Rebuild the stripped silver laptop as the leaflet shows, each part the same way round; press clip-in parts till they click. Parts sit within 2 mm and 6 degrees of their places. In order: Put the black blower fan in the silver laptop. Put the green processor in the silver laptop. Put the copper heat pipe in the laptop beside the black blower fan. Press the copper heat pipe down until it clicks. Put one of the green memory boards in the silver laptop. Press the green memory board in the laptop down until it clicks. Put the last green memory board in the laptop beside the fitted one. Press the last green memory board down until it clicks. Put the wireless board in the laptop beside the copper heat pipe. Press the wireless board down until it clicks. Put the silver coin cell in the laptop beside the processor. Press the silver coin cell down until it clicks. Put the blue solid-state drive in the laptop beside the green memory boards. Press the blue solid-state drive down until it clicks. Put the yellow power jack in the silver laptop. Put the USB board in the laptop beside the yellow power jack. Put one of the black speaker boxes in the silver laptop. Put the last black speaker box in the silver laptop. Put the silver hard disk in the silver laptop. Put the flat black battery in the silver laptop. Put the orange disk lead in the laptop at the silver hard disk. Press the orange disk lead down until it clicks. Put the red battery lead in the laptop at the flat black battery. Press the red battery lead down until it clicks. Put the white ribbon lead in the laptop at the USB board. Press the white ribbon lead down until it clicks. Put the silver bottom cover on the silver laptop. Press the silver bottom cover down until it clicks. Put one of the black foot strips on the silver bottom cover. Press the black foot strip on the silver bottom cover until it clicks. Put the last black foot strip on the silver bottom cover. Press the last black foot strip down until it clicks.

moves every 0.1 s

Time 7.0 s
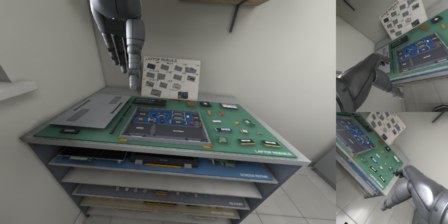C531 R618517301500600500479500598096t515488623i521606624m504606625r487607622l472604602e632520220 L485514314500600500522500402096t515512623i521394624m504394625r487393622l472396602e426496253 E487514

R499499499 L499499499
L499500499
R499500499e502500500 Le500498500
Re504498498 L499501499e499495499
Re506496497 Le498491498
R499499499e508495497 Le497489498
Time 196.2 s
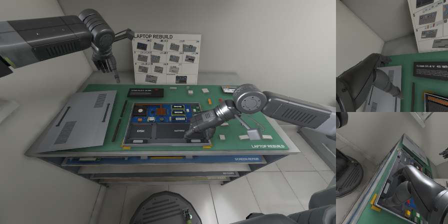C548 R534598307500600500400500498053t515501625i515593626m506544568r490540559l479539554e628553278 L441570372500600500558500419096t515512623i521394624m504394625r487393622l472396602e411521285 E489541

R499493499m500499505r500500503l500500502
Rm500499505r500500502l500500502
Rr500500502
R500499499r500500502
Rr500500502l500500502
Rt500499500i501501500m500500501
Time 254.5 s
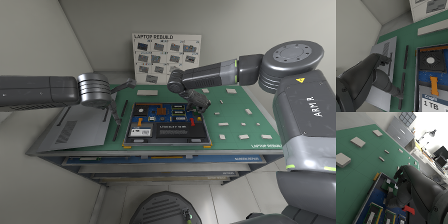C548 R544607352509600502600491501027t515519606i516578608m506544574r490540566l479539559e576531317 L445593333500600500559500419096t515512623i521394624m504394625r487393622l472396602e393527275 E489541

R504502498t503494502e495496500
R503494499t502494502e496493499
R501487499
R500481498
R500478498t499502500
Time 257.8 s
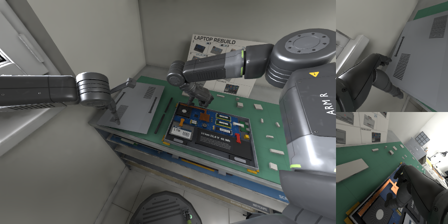C548 R544598351512599500599488502031t516516607i516578608m506544574r490540566l479539560e576525314 L445592332500600500559500419096t515512623i521394624m504397625r488394622l472396602e392527273 E489541

Li495500500m501556468r501560477l505546502
Li495500500m502546454r502559452l507563477
Lm502523460r505534448l506547454
Lm501506479l504518458
Ll500500480
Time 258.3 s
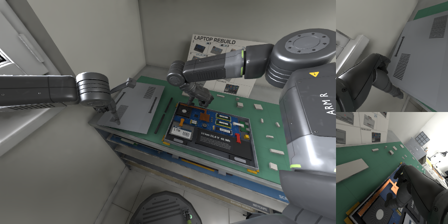C548 R544598351512599500599488502031t516516607i516578608m506544574r490540566l479539560e576525314 L445592332500600500559500419072t515512623i515395624m506456575r490460568l479462564e392527273 E489541

Lr500499497l501500496
Ll501500497
Ri500501501 Ll501500498
Rt501497506i499505508
Rt501489514i498515515 Ll500500499
Rt500480516i499522514
Rt497477509
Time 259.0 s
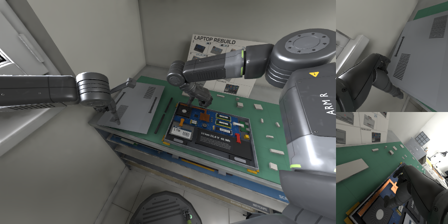C548 R544598351512599500599488502050t517505621i514595623m506544574r490540566l479539560e576525314 L445592332500600500559500419072t515512623i515395624m506457575r490460566l479461560e392527273 E489541

Rt500484502i501508502
Rt499493500i501504500
Rt500497500
Rt499498500
hold
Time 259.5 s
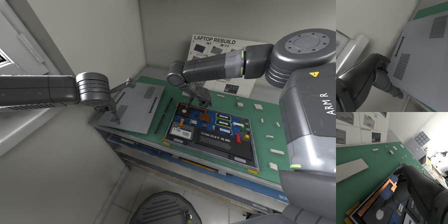C548 R544598351512599500599488502071t515488623i515605624m506544574r490540566l479539560e576525314 L445592332500600500559500419072t515512623i515395624m506457575r490460566l479461560e392527273 E489541

Rt500502501i500498501 Lt500498501i500508502
R496497503500495500500t500505501i500495501 L496499498498501503500t500495502i500509502
R491495507499489500500t500506501 L490501498496502506500
R483495515498480501500t500507501i500494501 L483507497494503511500t500495501
R477497521497472501500 L478514496492504514500t500495500
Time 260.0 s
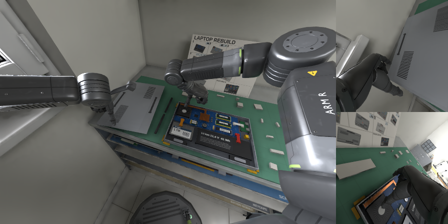C548 R540597355511599501597489521062t515494624i515598625m506544574r490540566l479539560e574525314 L440594331490599494556501417061t515506625i515403626m506457575r490460566l479461560e393526274 E489541

R470498526496465501500 L482517496494503512500t500493501i500507501m500500499r500500499
R466498529496460500500e487496501 L489517497496502508500t499500500i500501500r499500500
R465498531496458500500e487496501 L496511498t500496501i500504501
R465498531496458499500 Lt500486501i500512501m500500497r500500498l500499498
R465499532496457498500i500501500 Lt500501500i500499500m500500501r501500500l500499500
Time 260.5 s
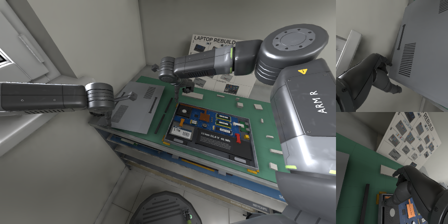C548 R523596371512599500562493578058t515497625i515597626m506544574r490540566l479539560e569524315 L436600330480597489554502416045t515495626i515413627m506456572r490460565l479461559e394528276 E489541

R464499531497457498500t500504501i500493501l500501499 Lt500496500i500504500m500500499r500500499l500500499
R464499531498457498500t500501500i500499500l500501500e494507503 Lt500508498i500490498m500500502r500500501l500500501
R465499531498458498500t500506501i500495501e493508503
R465499531498457497500t500513501i500490501m500500497r500500497l501500498e490512505 Lt500505499
R465499531499458496500t500518501i500483501l501500497e488518506
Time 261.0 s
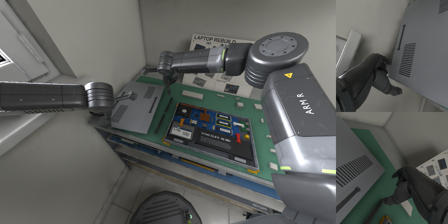C548 R506596387516599504493497600044t515507626i515587627m506544572r490540564l479539558e565528317 L436600330480597490554502416057t515502624i515404625m506457574r490460566l478461559e394528275 E489541

R466499529500460497500t500513500i500487500m500500497r500500497e486520506
R470502526500463497500t500487498i500513498m500500503r500500502l500500502e483522506
R478507520500472498500r500500502l500500502
R485510513501481499500r500500502
R493508505501491500500m500500501r500500501l500500501
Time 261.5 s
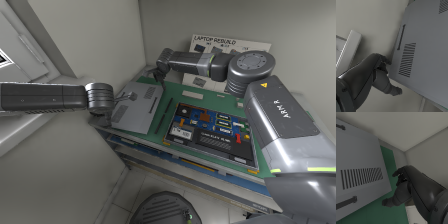C548 R494600397517598512447499585057t515498624i515596625m506544574r490540565l479539559e558538319 L436600330480597489554502416058t515503624i515404625m506457574r490460566l478461560e394528275 E489541

R498503501r500500501
hold
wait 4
L501499499
L502498499
hold
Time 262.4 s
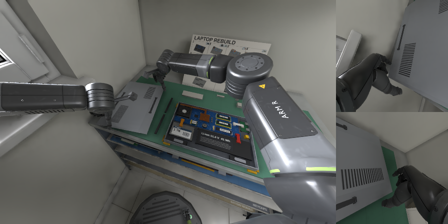C548 R494600398517598513446498584058t515497624i515596625m506544575r490540566l479539559e557539319 L436600330480597489554502416058t515503624i515404625m506457574r490460566l478461560e394528275 E489541

hold
hold
R501501499 L494502501
R501504498 L488504503
R500507498500499500500 L485507503
R500508499 L489507502
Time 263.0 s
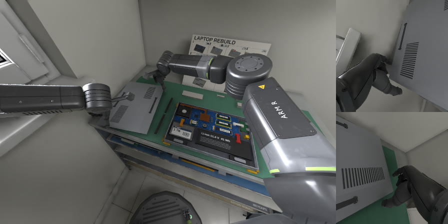C548 R494602398517598513446498584058t515497624i515596625m506544575r490540566l479539559e557540320 L432602331480597489554502416058t515503624i515404625m506457574r490460566l478461560e392530274 E489541

R500508499 L493508501
R501507499 L497507501
R501505499 L499506500
R501503499 L500503500e502500502
L501501499e501499501
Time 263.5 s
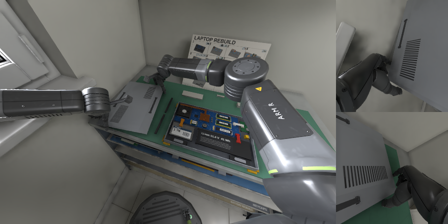C548 R494605398517598513446498584058t515497624i515596625m506544575r490540566l479539559e557542320 L430606332480597489554502416058t515503624i515404625m506457574r490460566l478461560e391532274 E489541

L501499499e502497501
Le500499500
hold
hold
R501499499t500506500i500494500 Lt500495500i500507500
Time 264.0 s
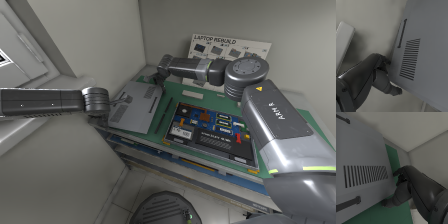C548 R494605397517598513446498584058t515497624i515596625m506544575r490540566l479539559e557541320 L430605332480597489554502416058t515503624i515404625m506457574r490460566l478461560e392531274 E489541

R501500499t500512500i500489500 Lt500489500i500512500
Rt500513500i500488500 Lt500489500i500513500
R500499499t500512500i500501500 Lt500497500i500502500
Rt500502500i500497500m500500499 Lt501498501i501504501m500500499
Rt501504500i501491500m500500497r500500498l500500498 L501499500t501493501i501508501m500500497r500500497l501500498
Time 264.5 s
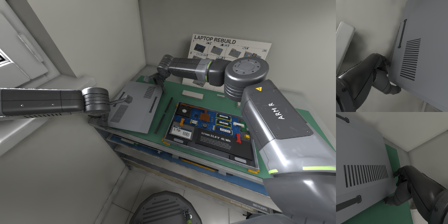C548 R494606398517598513446498584044t514508624i515591625m506544574r490540566l479539559e557542320 L430605332480597489554502416047t515496625i515412625m506457574r490460566l478461560e392531274 E489541

Rt501504500i501486500r500500497 Lt501491500i501510500
Rt502507501i501489501m500500497l501500497 Lt501490500m500500497r500500497l501500497
R500498498t502511500i501488500m500500497r500500497 Lt503490500i501508500m500500497r500500497
Rt502512500m500500497r500500497l501501498 Lt503489500i501508500m500500497r500500497l500500498
Rm500500497l500500498 Lm500500497r500500497l500500498
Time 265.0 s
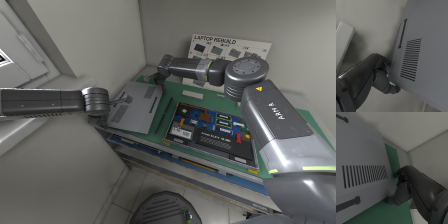C548 R494605398517598513446498584041t514509624i514585625m506544569r490540562l479540556e557542320 L430606332480597489554502416043t513494625i515416625m506456569r490460561l479460556e391531274 E489541

Rm500500497r500500497l500500498 Lm500500497r500500497l500500498
hold
Rt504508500m500500497r500501497l500501498 L502497500t504490500m500500497r500499497l500499498
R499496497 L502495500
R500494497m500500497l500501498 L503493499
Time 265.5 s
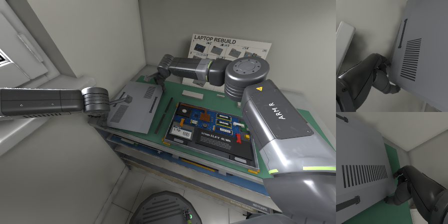C548 R494605398517598513446498584040t514510624i514585625m506544565r490541558l479541553e557541320 L430605332480597489554502416043t513493625i515416625m506456565r490459557l479459553e391531274 E489541

R502492496m500501498r499501499 L505492499m500499498r499499499l500499498
R506491495 L510491498
R512490493e513490498 L515490496
R520489490500501501500r500501499l500501499 L520488495501502500500t505491500r500498499
R529488485500503501500 L524487495501504500500
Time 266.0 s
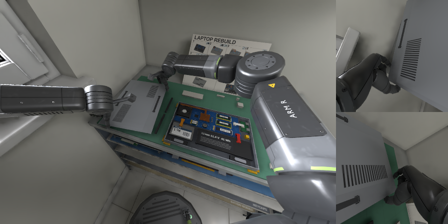C548 R501601395517598513447498585040t514510625i514584625m506545563r490542556l478542551e563538319 L435601330480597490553502415043t514493625i515416625m506455563r490457556l478459551e393529275 E489541

R536488479500508500500 L523488500500508500500
R540491474499513500500 L517491506500512500500
R540495470499516500500e535483488 L511494512500516500500
R536497469499517500500e530485488 L508496516500518500500
R533497468500517500500e526487489 L507497518501518500500
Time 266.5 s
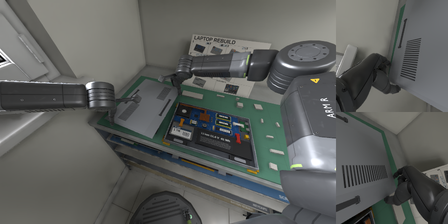C548 R518599384519598509465498594040t514510625i514585625m506545563r490542556l478542551e581530314 L441599334477597494534502406043t514494624i515416625m506455563r490457556l478459551e394528276 E489541

R531498468500518500500e524492489 L508498519501518499500
R530498467500518500500e522493489 L510497519501518499500
R529498466499518500500e521494489 L512497520500518499500
R527497466499517500500e519494489 L513497520500518499500
R525497465500518500500e515493490 L515497521501518499500
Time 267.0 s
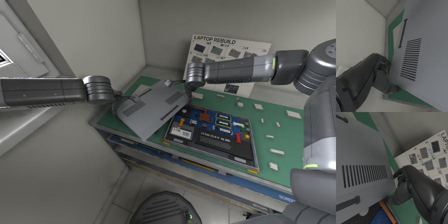C548 R534599369520598503495498600040t514510625i514585625m506545563r490542556l478542551e593526308 L445598344477597500505502400043t514494624i515416625m506455563r490457556l478459551e394529276 E489541

R523498465500518500500e512493491 L517498521501518500500
R522497465500518500500 L518497522501518500500
R520497466499517500500 L520498521500518499500
R517498468500516500500 L520498519500517499500
R513497472500514500500 L519497516501515499500
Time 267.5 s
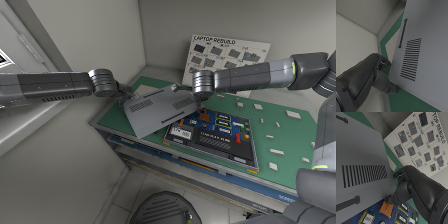C548 R546599351520598497527498596040t514510625i514584625m506545563r490542556l478542551e599525303 L453599356478597508473502404043t514494624i515416625m506455563r490457556l478459551e397531279 E489541

R509498478500511500500 L516497512501512499500e510500508
R505497485500507500500 L512498507500508499500
L507498503
hold
hold
hold
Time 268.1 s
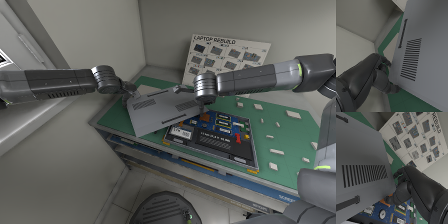C548 R548599346520598495535498594040t514510625i514584625m506545563r490542556l478542551e601525302 L456598359479597510464502407043t514494624i515416625m506455563r490457556l478459551e399531281 E489541

R498498499500500500500 B498500496
Lt506490500i500507500 B493499484
B485498467
L505496496501500500500 B478497450
B473496440
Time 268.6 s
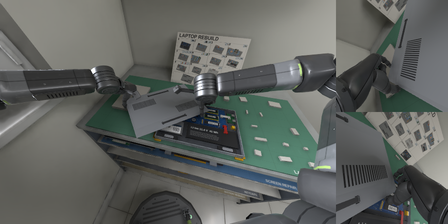C548 R548599345520598494536498593040t514510625i514585625m506545563r490542556l478542551e599525305 L457598358480597510464502407043t515494624i514416625m506455563r490457556l478459551e397531279 E489541

Rt505508500i501491500r500501500 B470496434
L503499499 B470496434
B473497440
B479498451
B485498466
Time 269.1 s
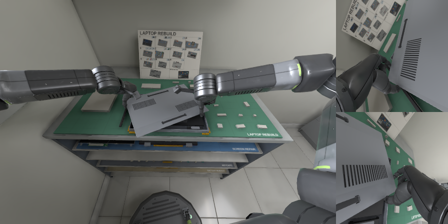C548 R548599347520598494535498594040t514510625i514585625m506545563r490543556l478542551e599525305 L456598359479597511464502407043t515493624i514416625m506455563r490457556l478459551e398531281 E489541

B493499482
hold
hold
Lt504491500
hold
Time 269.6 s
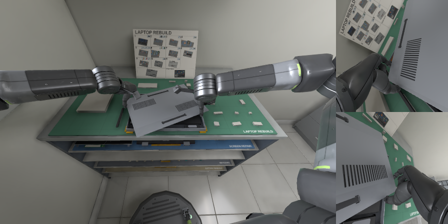C548 R548599346520598494535499594040t514510625i514585625m506545563r490543556l478542551e601525302 L457599359479597510464502407043t514493624i514416625m506455563r490457556l478459551e400531281 E489541

hold
hold
hold
hold
R497498495500502500500t503507500i502490500 L503499502500503500500
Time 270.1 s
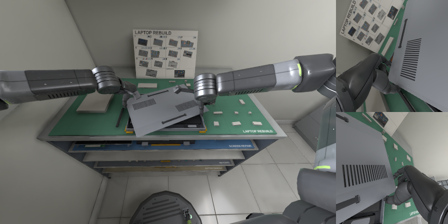C548 R548599346520598494535498594039t514511625i514585625m506545563r490543556l478542551e601525302 L457598359479597510464502407043t514493624i514416625m506455563r490457556l478459551e399531281 E489541

R497498490500506500500 L504498507500506500500
R495498483500510500500 L506499513500510499500
R494498478501513500500 L508499517500512499500
R491499473501515500500 L511500520500515499500
R490499471500517500500 L513500522500517500500
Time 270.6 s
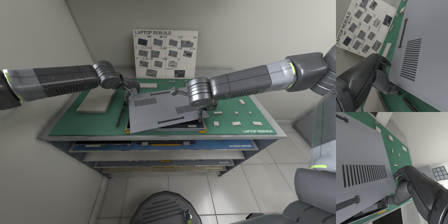C548 R546599336518598491553498584040t514510625i514585625m506545563r490543556l478542551e597524305 L459599367481597514447502415043t514493624i513416625m506455563r490457556l478459551e402534284 E489541

R489499473500517500500e479496510 L514500521500517499500
R489500476500516500500 L514500519501515499500
R490503482500512500500 L512504513501511499500
R492506488500508500500 L509507507501508499500
R495507494 L507507503500504499500
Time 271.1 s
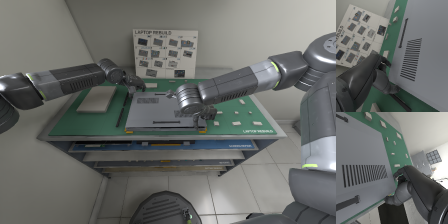C548 R542601327516598487570498571039t514510625i514585625m506545563r490543556l478542551e589524309 L464601375485597518431503428043t514493624i514417625m506455563r490457556l478459551e407541288 E489541

R497505498 L505505500
R498504500 L504504498500500500500
R498503500 L503504497
R498502500 L503503497
R498502500 L503503497
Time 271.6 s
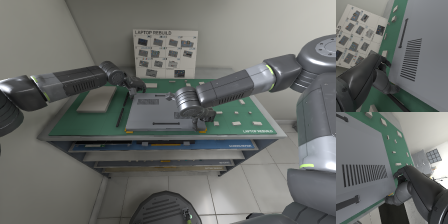C548 R542604327516598487570498571039t514511625i514585625m506545563r490543556l478542551e588526310 L464603376485597518431502428042t513493624i514417625m506455563r490457556l478459551e408542289 E489541

Le503499502
hold
hold
hold
Rt502503500i501495500 L503502498t503496500i501503500
R498500500t500499500i500499500 Lt500501500i500501500
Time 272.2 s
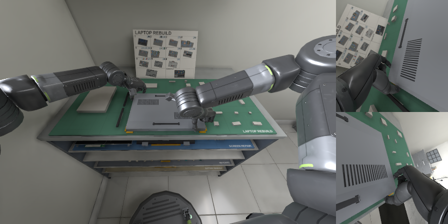C548 R542604327516598487570498571039t514511625i514585625m506545563r490543556l478542551e588526310 L464604376485597518431502428043t513494624i513417625m506455563r490457556l478459551e408542289 E489541

R498499500i500501500 L503501497i500499500
R499498500t500498500i500501500 L502498497t501501500i500498500
R499494500t501498500i501502500 L501494498t501501500i500497500
R499490500t501497500i501502500 L501490498t502502500i501497500
R499485499t501490500i501508500m500499504r500499502l500499503 L501485498t503508500i501489500m500501504r500502503l500500502
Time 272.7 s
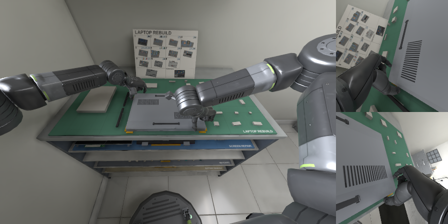C548 R542603327516598487570498571044t514508625i514589625m506545563r490543556l478542551e588526310 L464603375485597518431502428048t512497624i513413625m506455563r490457556l478459551e408541289 E489541

R499482500t501488500i501511500m500498507r500498506 L499483498t504510500m500501507r500501503l500501503
R493483506502500501500t501492500i501508500m500498508r500499505l501498506 L493483497498499499500t502506500i501493500m500502507r500502507l501502506
R484486515503500501500i501501500m500500506l500499503 L485484494496498497500t501500500m500500506r500501504
R472491527506500502500m500501504r500500502l500500503e476496508 L473487491494497494500t500497500i501500500m500500504l500500503
R464496536507500502500r500500502l500500502e467498511 L463492488492496492500m500499503r500500502l500500502e477503485
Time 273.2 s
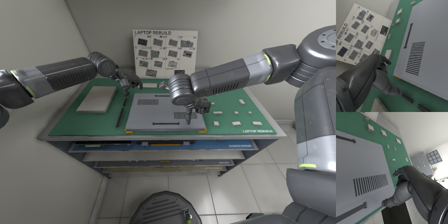C548 R534596335514599492570496571058t515497625i515596625m506544573r490541562l478540557e584522310 L457595373490599511433502426058t515503624i515404626m506457573r490459562l478460557e404539286 E489541

R458498542509499503500m500500502e461501512 L460495487491496492500e478504485
R457498542509499503500r500500502e462504511 L465495487492497493500r500500502l501501502
R460498541509499503500l501500501e463508510 L474496490494498494500m500500501r500500502
R464499538509499503500r500500502e464508508 L482496493496498496500
R472504529507499503500r500499501 L491497496
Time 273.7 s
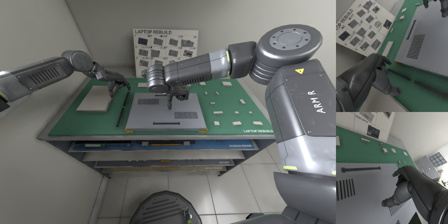C548 R515595356510599506570489571058t515497625i515596625m506543574r490541565l479540559e566524315 L444593368500600500437500423058t515503624i515404626m506456574r490459565l479461559e395541280 E489541

R482509518505500502500r500499501l500499501 Lr500501501
R492510508r500499501
R498508502
R501508500
R502511499
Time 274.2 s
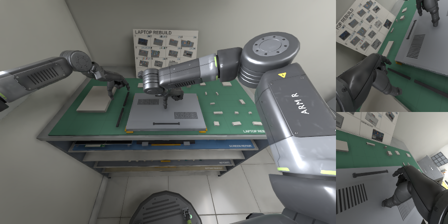C548 R511599360508599509570488570058t515497625i515596625m506543574r490540566l479539560e560528317 L444593368500600500437500423058t515503624i515404626m506456574r490460566l479461559e395541280 E489541

R502514499
R501517498
R501518498t501501500
hold
R501510497t503502500
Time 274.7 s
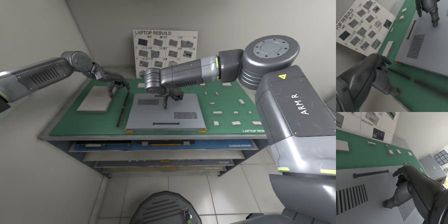C548 R511600361505600508570491570059t513496624i515596625m506543574r490540566l479539560e562529318 L443593368500600500437500423058t515503624i515404626m506456574r490460566l479461559e395542281 E489541

R501502497
R501495497
R501488498t503502500e495489497
R501482498
R501481497t500499500
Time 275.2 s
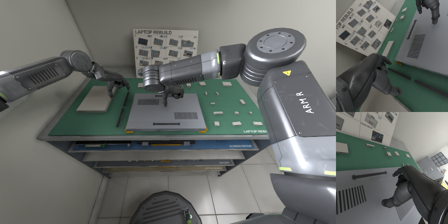C548 R511596360508599509570488570056t517499624i515596625m506543574r490540566l479539560e561526316 L444593368500600500437500423058t515503624i515404626m506456574r490460566l479461559e395541279 E489541

R501488498t499499500
hold
R501499500t499500500
hold
hold
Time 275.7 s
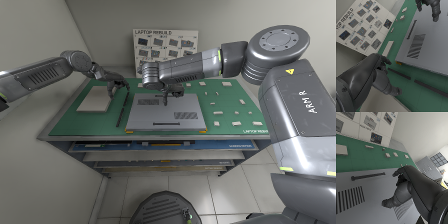C548 R511594360509599509570488570058t515497624i515596625m506543574r490540566l479539560e561525316 L444593368500600500437500423058t515503624i515404626m506456574r490460566l479461559e395541279 E489541

Le502496501
Le504487501
Le506480501
L501499499e508478502
Le509478502
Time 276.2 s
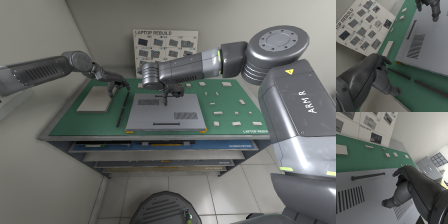C548 R511594360509599509570488570058t515497624i515596625m506543574r490540566l479539560e561525316 L444594368500600500437500423058t515503624i515404626m506456574r490460566l479461559e396535280 E489541

Le510479502
Le511479503
Re499500500 Le513480502
Le513483503
hold
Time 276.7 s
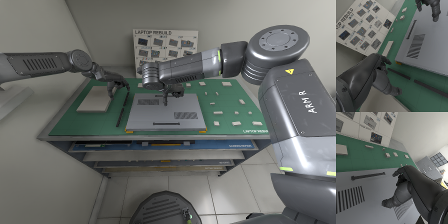C548 R511594360509599509570488570058t515497624i515596625m506543574r490540566l479539560e561524316 L444593368500600500437500423058t515503624i515404626m506456574r490460566l479461559e402524280 E489541

hold
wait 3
Lt500501500i500499500
Lt500503500i500496499
Lt500507500i500493499
Lt500508499i500492498
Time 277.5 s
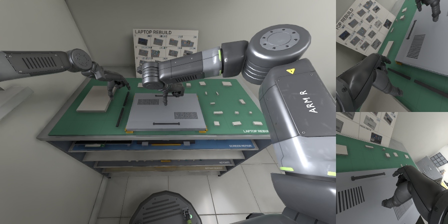C548 R511594360509599509570488570058t515497624i515596625m506543574r490540566l479539560e561524316 L444593367500600500437500423067t515508624i515397625m506456574r490460566l479461559e402523280 E489541

hold
hold
hold
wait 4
R507497498500494500500 L501498494500505499500t500492501i500502500
R515495497499488501500 L502497487501511499500t500487501i500508500e485515496
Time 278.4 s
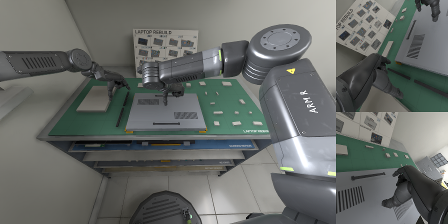C548 R512594360509599509568488572058t515497624i515596625m506543574r490540566l479539560e562524315 L444593367500600500435500424067t515510623i515400625m506456574r490460566l479461559e402523279 E489541

R528495496498479502500 L504498476501520499500t500486500i500510500e476526490
R538496495498472502500 L505500468502528498500t500488495e475529489
R547498494497465501500 L505505460501535497500t500488488i500508491e479528490
R550498493496461501500 L506505458502539497500t501488484i501511484e485524493
R552499492496459501500 L507510459501538497500t501491487i501510483e490524496
